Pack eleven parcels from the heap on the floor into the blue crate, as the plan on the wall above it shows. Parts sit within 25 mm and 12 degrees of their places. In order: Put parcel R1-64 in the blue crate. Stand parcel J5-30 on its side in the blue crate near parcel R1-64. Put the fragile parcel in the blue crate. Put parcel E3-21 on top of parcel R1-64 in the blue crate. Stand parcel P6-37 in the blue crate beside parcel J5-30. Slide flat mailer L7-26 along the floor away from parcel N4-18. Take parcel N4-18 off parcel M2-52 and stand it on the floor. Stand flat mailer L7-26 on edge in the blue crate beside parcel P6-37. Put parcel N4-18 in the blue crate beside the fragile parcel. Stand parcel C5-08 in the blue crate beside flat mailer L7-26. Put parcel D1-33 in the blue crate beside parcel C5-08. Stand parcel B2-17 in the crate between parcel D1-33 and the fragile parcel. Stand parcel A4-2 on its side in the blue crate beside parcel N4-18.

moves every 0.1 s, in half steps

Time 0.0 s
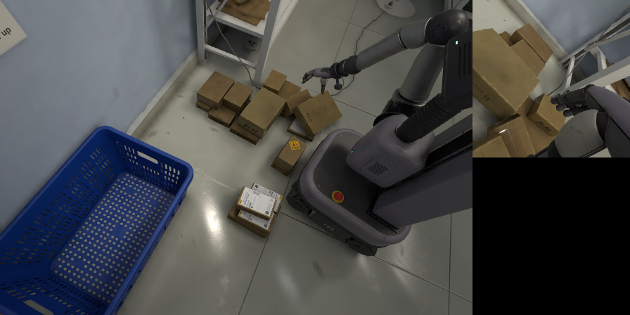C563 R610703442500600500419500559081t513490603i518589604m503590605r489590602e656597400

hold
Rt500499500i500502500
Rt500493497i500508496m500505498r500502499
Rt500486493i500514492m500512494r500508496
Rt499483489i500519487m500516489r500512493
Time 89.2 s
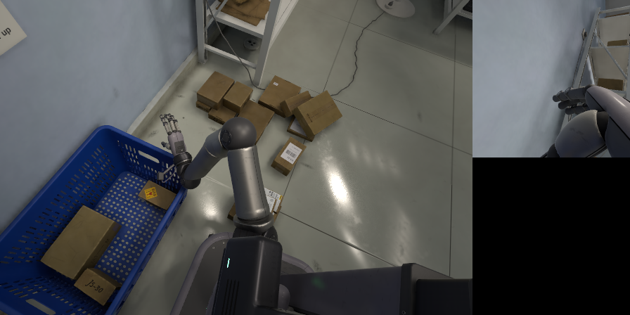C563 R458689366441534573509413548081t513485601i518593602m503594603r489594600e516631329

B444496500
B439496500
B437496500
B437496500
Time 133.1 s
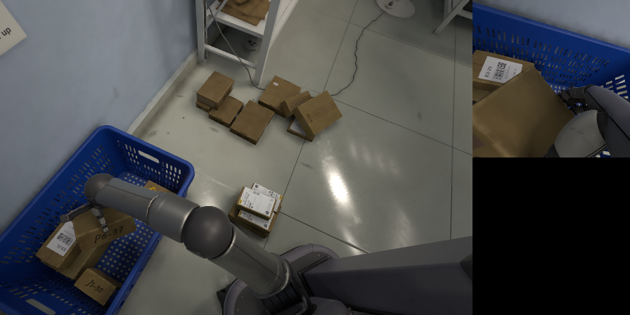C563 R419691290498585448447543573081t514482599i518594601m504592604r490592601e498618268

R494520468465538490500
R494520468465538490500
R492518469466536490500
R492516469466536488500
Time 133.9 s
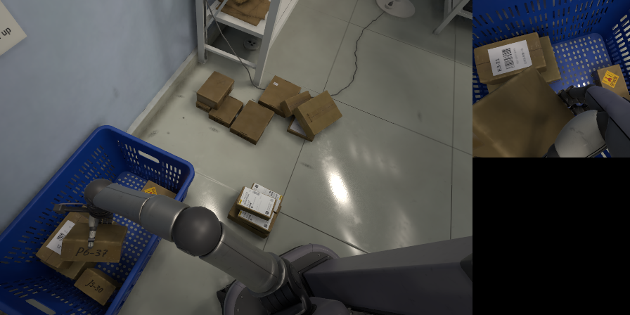C563 R416697279480561423484575564081t514482599i518594601m504592604r490592601e493623269

R489512472466536486500
R488510470466536486500
R489508472466536486500
R489508474467534486500
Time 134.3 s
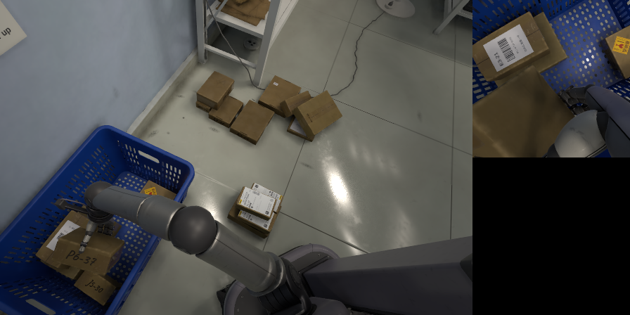C563 R413699274468547418503587549081t514482599i518594601m504592604r490592601e491626270

R490506478472530488500
R491504482477522491500
R495500489486514493500
hold
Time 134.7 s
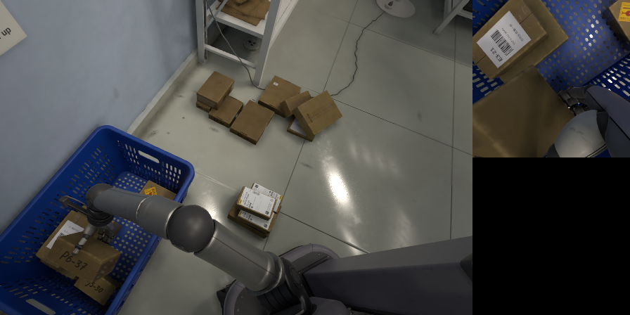C563 R412700271458538418514592536081t514482599i518594601m504592604r490592601e490628271

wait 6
R500496502
hold
hold
Rt497512503i500485504r500490503
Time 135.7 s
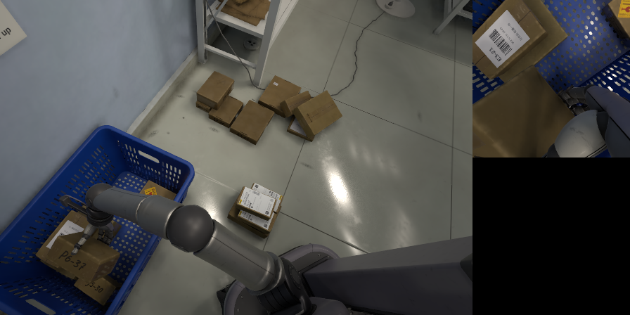C563 R411700271458538418515592535081t514482599i518594601m504592604r490592601e490628271

hold
hold
R501518498
R503544497
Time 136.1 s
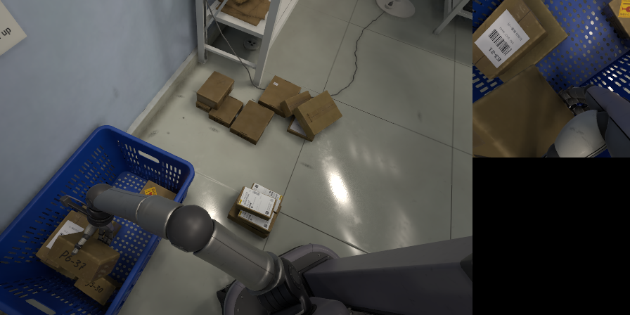C563 R411702271458538418515592535081t515483599i518594601m504593604r489592601e490629272

R505576497
R507598494
R507614494
R507622494
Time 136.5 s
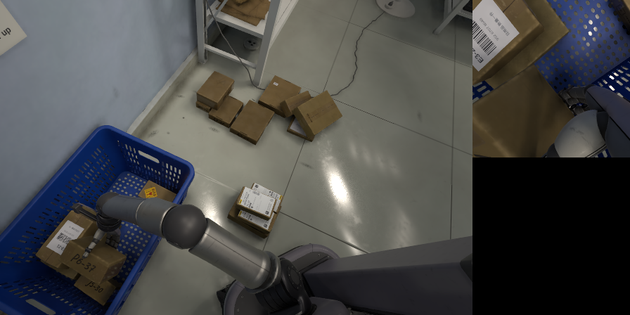C563 R412718270458538417515593535081t515483599i518594601m504593604r489592601e487635274

R507622496
R506618499
R502614500499500502500
R500608500
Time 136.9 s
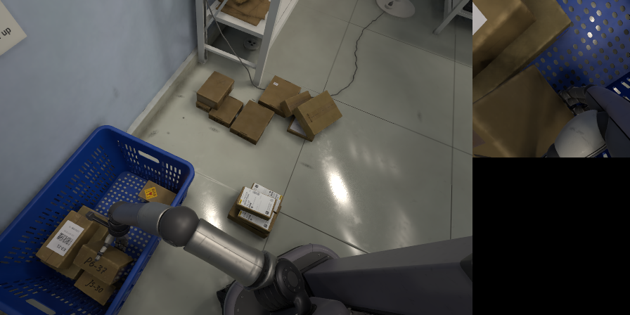C563 R413738269458537417515593534081t515483599i518594601m504593604r489592601e482648276

R500604502
R499596502500500500500t495511503i500484504r501489503
R499582502
R499564502
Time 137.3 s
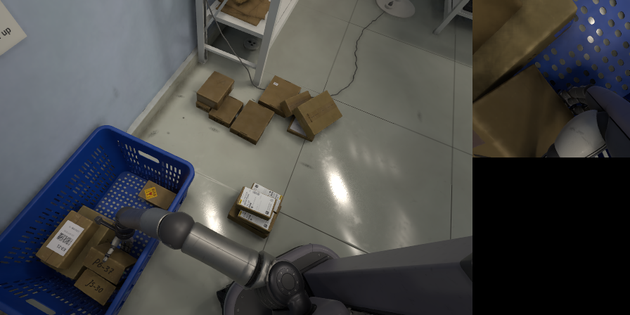C563 R413754269459537417515593534081t515482599i518594601m504592604r490592601e480662276

R499548502
R499538502
R498524500
hold
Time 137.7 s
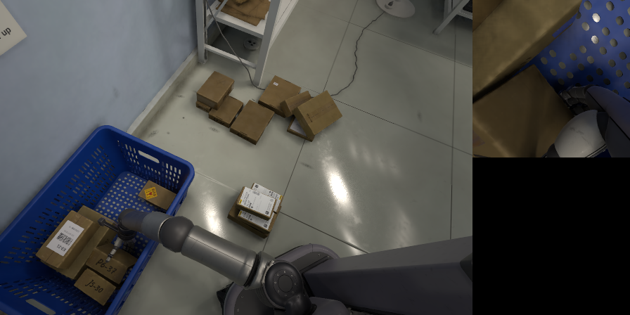C563 R412760270459537417515593534081t514482599i518594601m504592604r490592601e479670275

hold
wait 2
R504496507t500509503i501488504m500492501r501492502
R505496513t498503501i500496501m500497500r500497501
R509494518t500499500i500501500m500501500r500501500
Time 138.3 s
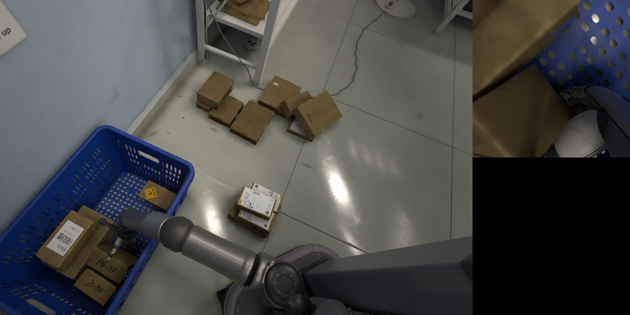C563 R413761270458537417515593534081t516482599i518595600m504593604r490593601e479671276

R509494520t497498499i500501499m500502499r500502499
R509494520t499497498i500502498m500502498r500502498
R512494522t502497498i500502498m500503498r500503498
R514492530502500500500t500497497i500505497m500507494r500505496
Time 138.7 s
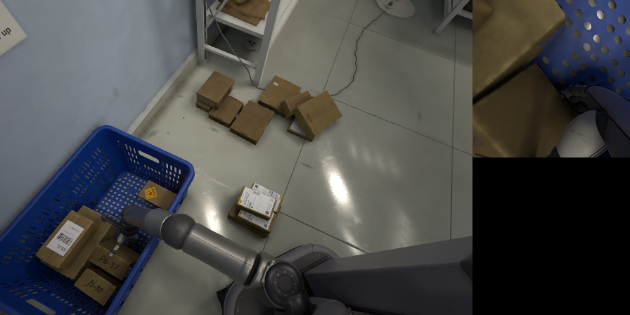C563 R414760273458537417515593534081t515478597i518599598m504597602r490597599e480670277

R517490535i500506496r500507494
R513482526t497500500i500504498m500504497r500504496
R504476509i499500500m500500499
R495480489i500497502m500499500
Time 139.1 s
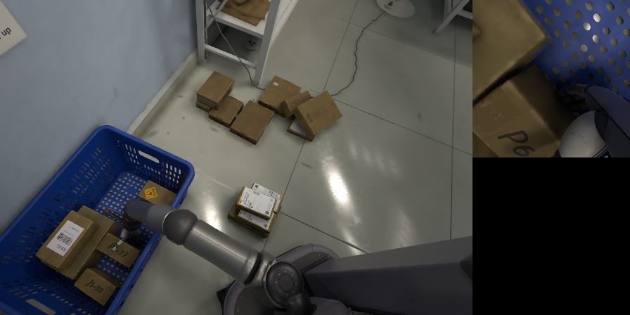C563 R416758278458538417515593535081t513477596i518604595m504603597r489603594e481668280

R487488472t500501500m500499501r500500501
R484494461
R480494455m499499501
R480496454m499498501
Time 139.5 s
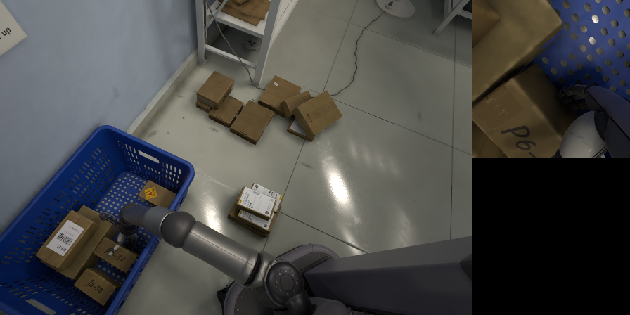C563 R414757273459538417515592535081t513477596i518601596m504603598r490603595e480666277

R478496456
R478498456
R481498459
R486498470
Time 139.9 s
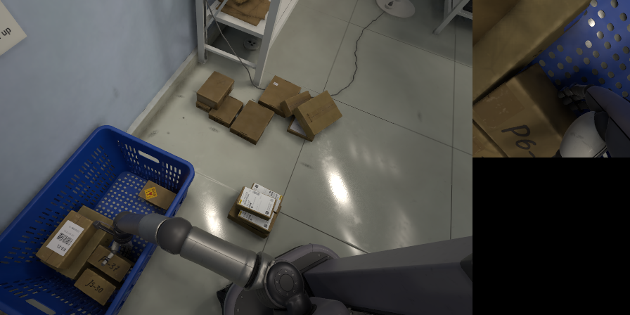C563 R410756266459538417515592535081t513478596i518601596m503602598r490603595e478667273

R495496487
R504482507m500498500
R512468524
R514452530m500499500
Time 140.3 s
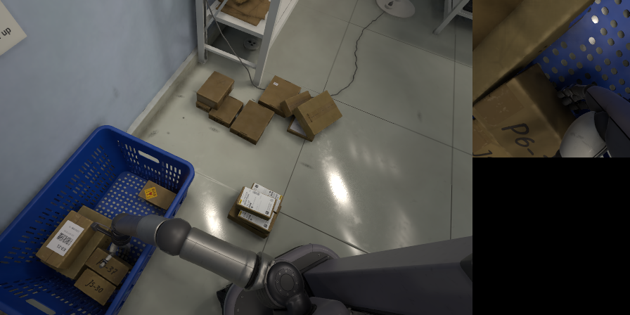C563 R410754265458538417515592535081t513478596i518601597m503601598r490603595e478665273

R513438526m500501500
R510414516
R507390511
R506372509500498500500
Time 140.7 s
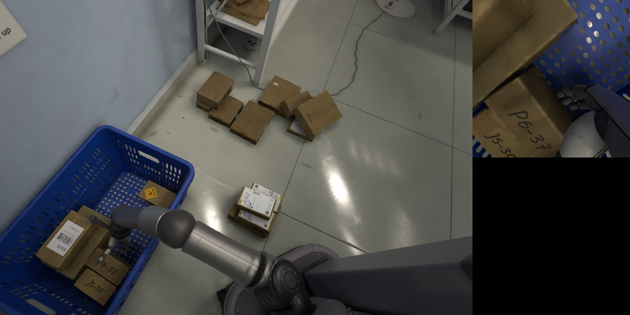C563 R412742269458538417515593535081t513478596i518601597m503601598r490603595e481654276

R506368515502494501500
R509378537510488508500
R511396559519478512500
R513418577528472513500
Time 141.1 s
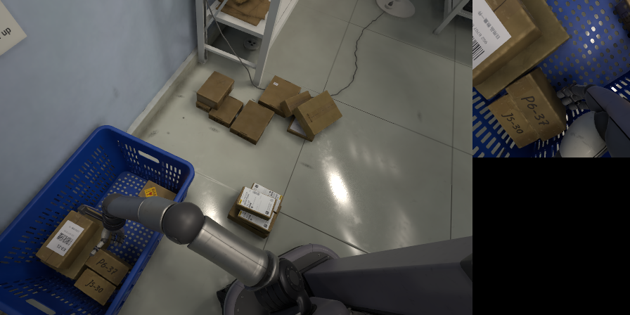C563 R413722274462541417510591540081t513478596i518601597m503601598r490603595e486640277

R513438583532470512500
R511448586534470512500
R512454588536470512500
R510452588537470509500
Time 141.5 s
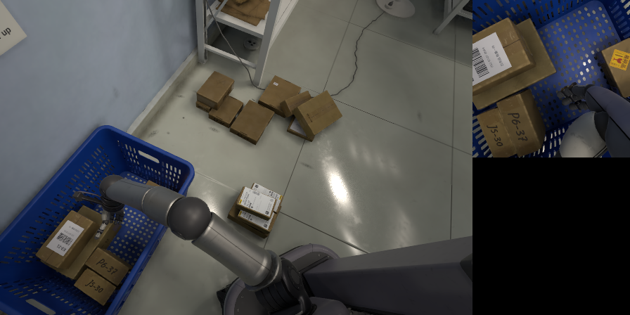C563 R415714288473554420496582557081t513478596i518601597m503601598r490603595e489636278

R510450588539472507500
R510444588538472505500
R510440588540474504500
R510434586540476502500
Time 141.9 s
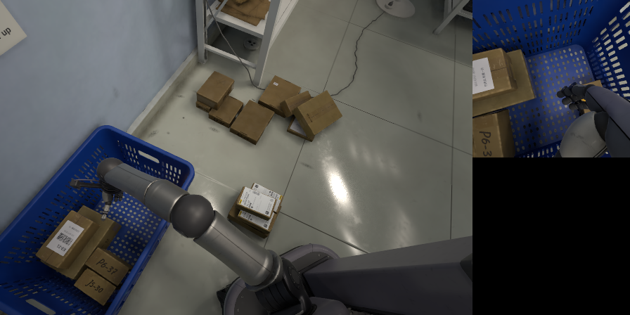C563 R417706303483569430483568571081t513478596i518601597m503601598r490603595e490634279

R508432580540480502500
R507438566535484501500
R507448552529488501500
R504466532
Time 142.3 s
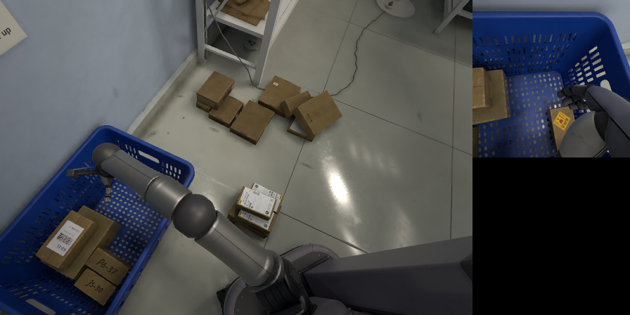C563 R418696315489582444474552581081t513478596i518601597m503601598r490603595e491632279

hold
hold
hold
hold
hold
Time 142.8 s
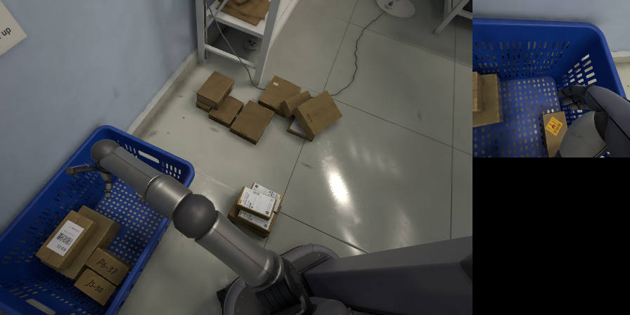C563 R418694317489584447473549583081t513478596i518601597m503601598r490603595e492632278

B495500500
B486500500
R502496500 B476499500
B467499500
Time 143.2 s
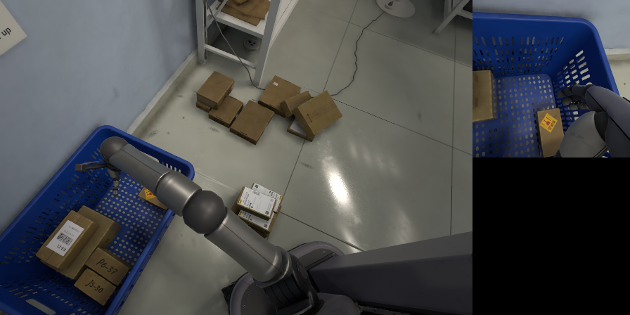C563 R425694320489584447473549583081t513478596i518601597m503601598r490603595e497632281

B459499500
B452498501
B446498501
B441498500
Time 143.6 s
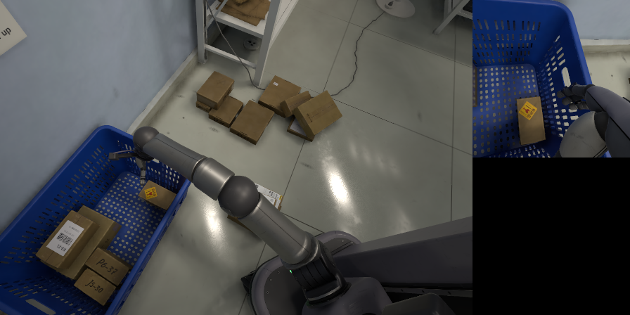C563 R445694329489584447473549583081t513478596i518601597m503601598r490603595e515632290

B436498500
B433498500
B432498500
B433498501
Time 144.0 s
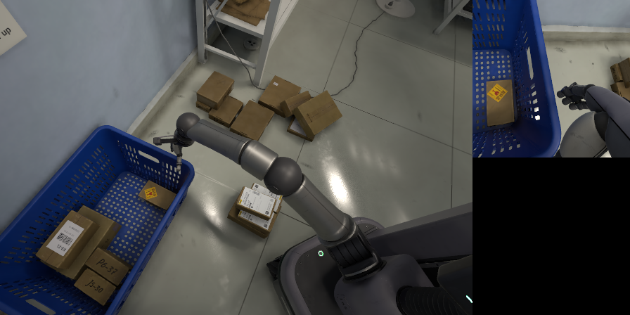C563 R471694342489584447473549583081t513478596i518601597m503601598r490603595e541632302

B435497501
B437498500
B441498500
B447498500
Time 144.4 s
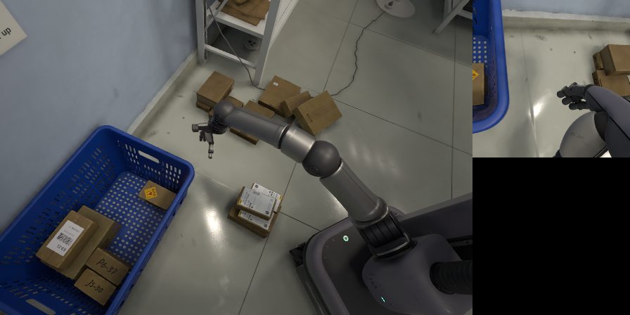C563 R496694354489584447473549583081t513478596i518601597m503601598r490603595e566632315

B454498500
B461499500
B469499501
B478500500
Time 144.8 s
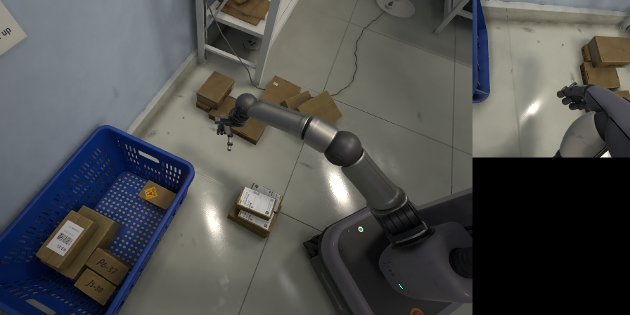C563 R510694361489584446473549583081t513478596i518601597m503601598r490603595e582632322

B488500500
B495498500
B496491500
B492480500
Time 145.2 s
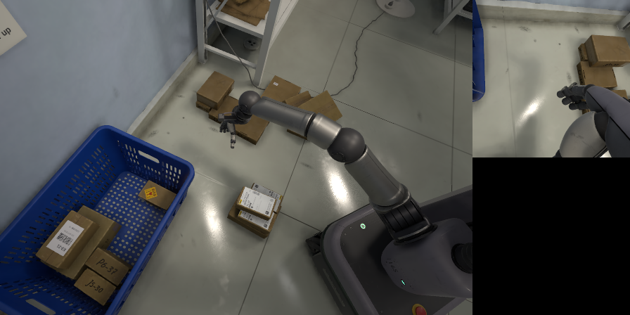C563 R512694365489584447473549583081t513478596i518601597m503601598r490603595e585632325

B486468501
B481458501
B478450500
B476445500
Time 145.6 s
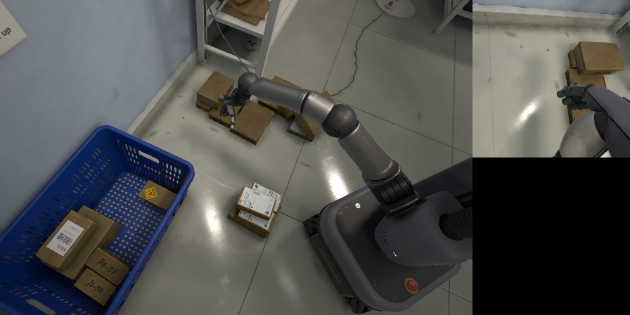C563 R511694386489584447473549583081t513478596i518601597m503601598r490603595e585632344

B475443501
B476444501
B477447500
B479452500
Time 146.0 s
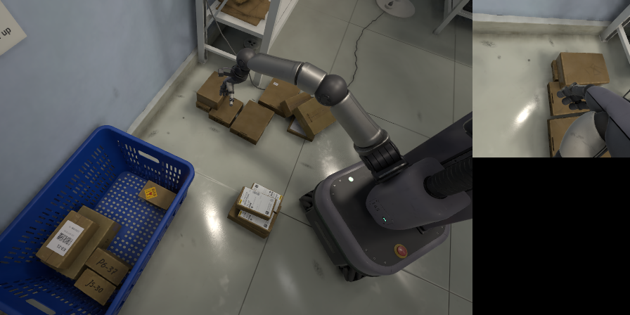C563 R511694412490584446473549583081t513478596i518601597m503601598r490603595e584632371

B482460500
B487470500
B492481500
B498491501
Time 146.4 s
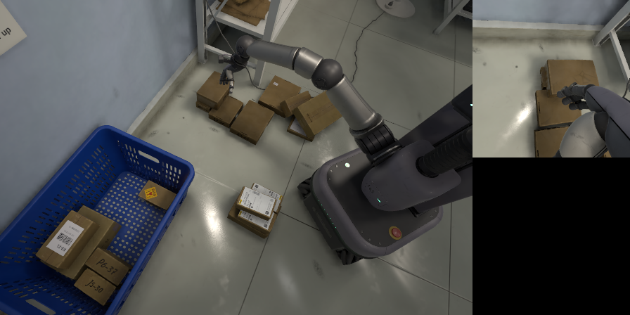C563 R511694425490584446473549583081t513478596i518601597m503601598r490603595e584632386

B505491501
B513480500
B519467500
B523460500
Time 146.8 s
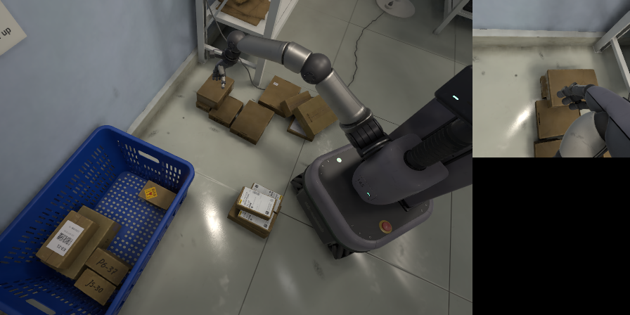C563 R501694431490584446472549583081t513478596i518601597m503601598r490603595e576632392

B522461500
B517470500
B509484501
hold
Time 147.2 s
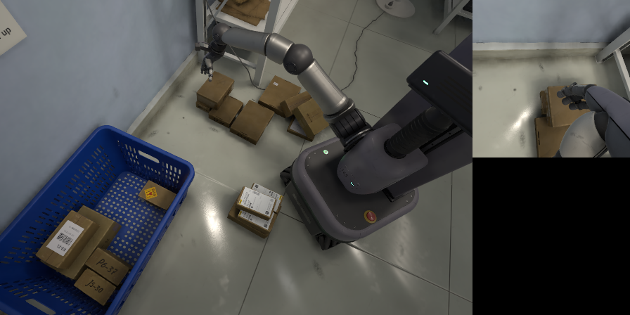C563 R490694438490584446472549582081t513478596i518601597m503601598r490603595e564632401

hold
hold
hold
hold
hold
